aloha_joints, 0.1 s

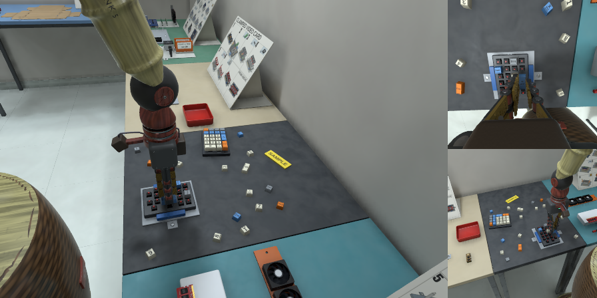R joints -14 4 44 114 1 19 19, 404 96 65, 0 0 -100, -10 -99 0, 14. Torso joints 244. Camera 349 -346 552, 31 72 -62, 93 -37 5
[-0.247, 0.062, 0.762, 1.982, 0.011, 0.330, 0.337, 0.11, 0.244]

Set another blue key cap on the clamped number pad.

[-0.249, 0.072, 0.772, 1.977, 0.000, 0.312, 0.350, 0.08, 0.244]
